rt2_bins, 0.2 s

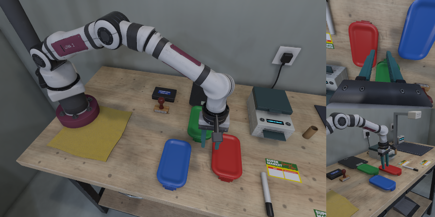R 345 -453 73, 7 -7 -99, -71 70 -10, 32. Camera 54 -642 567, 36 60 -72, 86 -52 -1

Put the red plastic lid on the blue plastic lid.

0 141 128 123 126 126 128 153
